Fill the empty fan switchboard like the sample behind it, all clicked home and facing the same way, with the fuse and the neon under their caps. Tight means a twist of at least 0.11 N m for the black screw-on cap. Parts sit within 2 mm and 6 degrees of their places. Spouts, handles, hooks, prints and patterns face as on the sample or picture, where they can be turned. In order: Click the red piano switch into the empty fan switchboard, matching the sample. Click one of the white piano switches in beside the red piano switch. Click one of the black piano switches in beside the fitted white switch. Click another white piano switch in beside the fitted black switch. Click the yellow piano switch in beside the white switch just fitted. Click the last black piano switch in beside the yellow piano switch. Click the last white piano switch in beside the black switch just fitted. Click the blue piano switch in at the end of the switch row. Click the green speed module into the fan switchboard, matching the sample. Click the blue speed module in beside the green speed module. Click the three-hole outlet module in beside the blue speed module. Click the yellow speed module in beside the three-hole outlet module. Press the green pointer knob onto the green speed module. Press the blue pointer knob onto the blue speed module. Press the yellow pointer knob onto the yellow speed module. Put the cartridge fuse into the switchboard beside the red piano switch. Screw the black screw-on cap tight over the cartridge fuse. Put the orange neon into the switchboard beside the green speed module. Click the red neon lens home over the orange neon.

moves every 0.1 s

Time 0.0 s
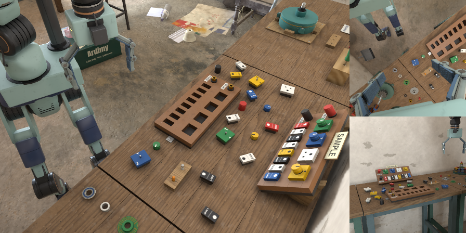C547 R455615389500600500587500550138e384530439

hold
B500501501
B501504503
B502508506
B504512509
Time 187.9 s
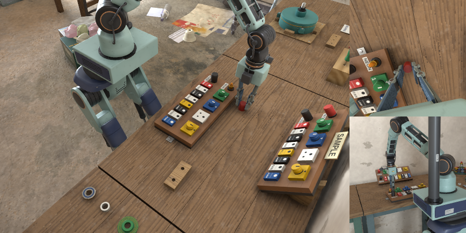C547 R569684438500600499580499440026e515561483

R499469501
R496461509
R491463520
R484472535
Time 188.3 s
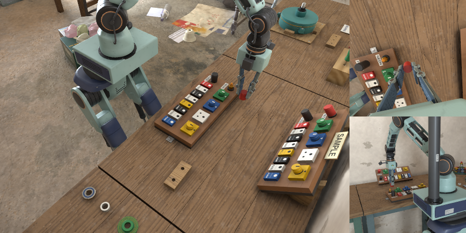C547 R568670442501600499580499440026e507552486

R479484545
R481496540
R487503527
R495504512
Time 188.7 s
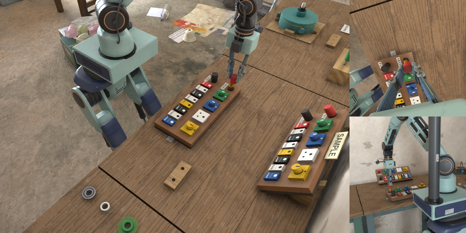C547 R560667458501600499580498440026e497545494

R499502503501500500500
hold
hold
R500502501
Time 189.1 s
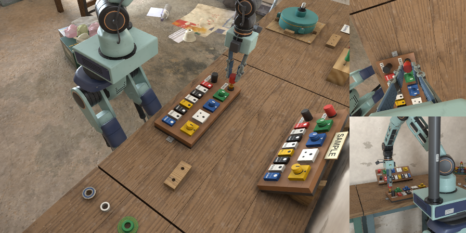C547 R560667459501600499580499440026e497545494

R500505501
R500506501
R500507500
R500509500
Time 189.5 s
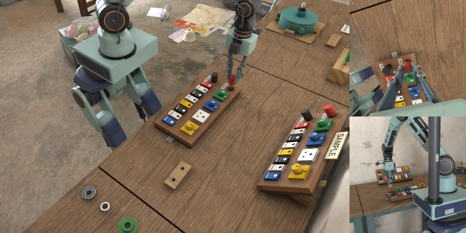C547 R560669459501600499580499440026e498546494

R501512500
R501514500
R500513500
R500508500e505505503
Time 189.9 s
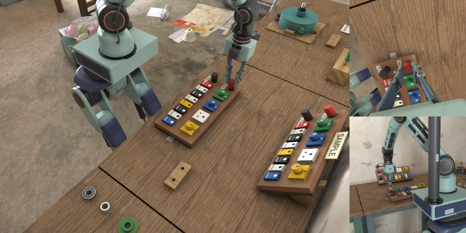C547 R560675459501600499580499440026e501549494

R500503500500500500510
hold
hold
hold
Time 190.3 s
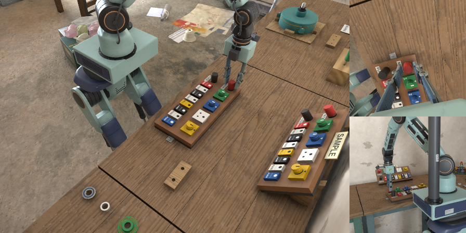C547 R560676459501600499580499440036e502549494

R500499500
R500494500
R500489500
R500487500
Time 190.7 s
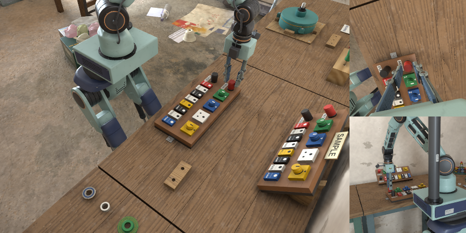C547 R560673459501600499580499440036e501548495

R500488500
R500493500
R500497500
hold
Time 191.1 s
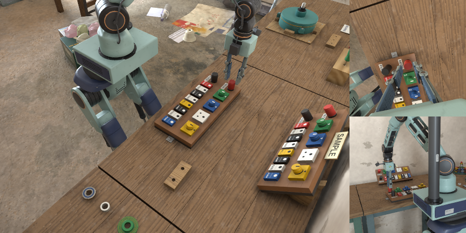C547 R560670459501600499580499440036e499547495

R500500500500500500464
hold
hold
hold
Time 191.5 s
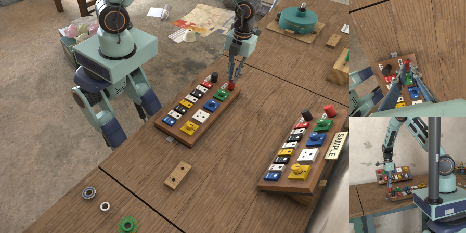C547 R560670459501600499580499440007e499547495

hold
hold
R500502500
R500506500
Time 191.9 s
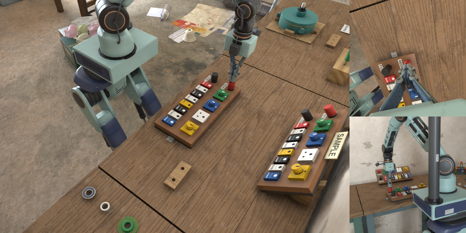C547 R560671459501600499580499440000e499547495

R500510500
R500513500
R500514500
R500517500
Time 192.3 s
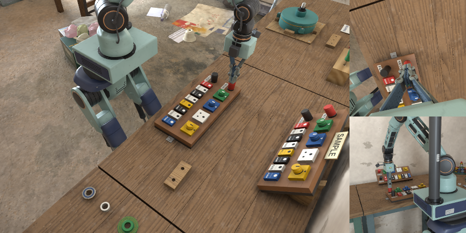C547 R560672459502600499580498440000e500548494

R500518501
hold
R500514500
R500508500
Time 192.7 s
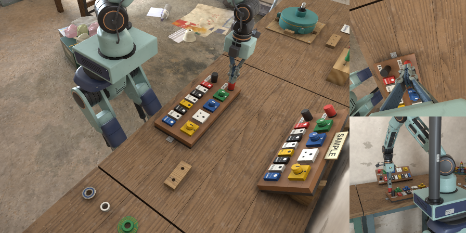C547 R560672459501600499580499440000e500548494

R500500500
R500493500
R500487500500500500536
R500486500
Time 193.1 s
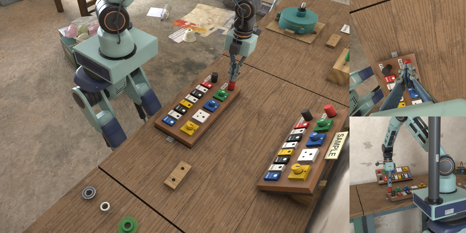C547 R560669459501600499580499440004e498547494

R500491500
hold
hold
hold
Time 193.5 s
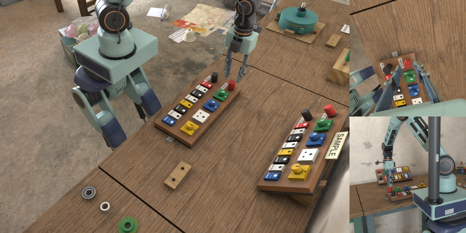C547 R560667459501600499580499440042e497546494

hold
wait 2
R493486497500492500500
R484472493500482500500
R470463487500468500500
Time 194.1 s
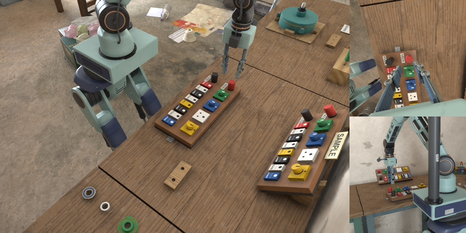C547 R555659457501600499589499455042e492542492

R459462482500456500540
R453463480500450500540
R455467480500452501540
R465474485500462502540
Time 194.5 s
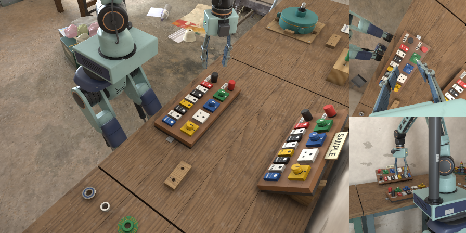C547 R536644449502600500597498524067e468531482

R477483490500475501540
R489492495500488501540
R497498498499496501540
R501501500499500501536
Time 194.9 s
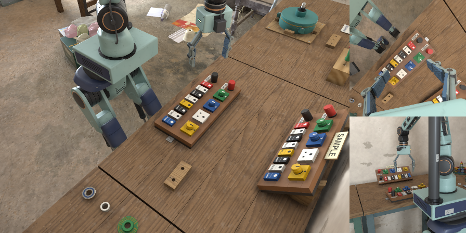C547 R532641447501600500592499539123e460530480

hold
hold
hold
hold
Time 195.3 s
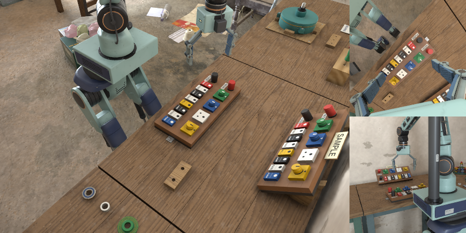C547 R532641448501600499592499539138e461530480

hold
hold
hold
hold
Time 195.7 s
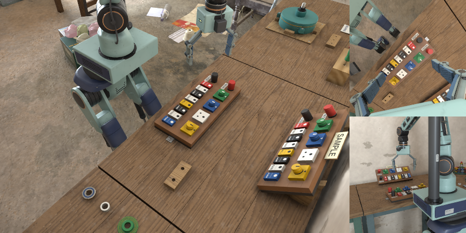C547 R532641448501600499592499539138e461530480

done
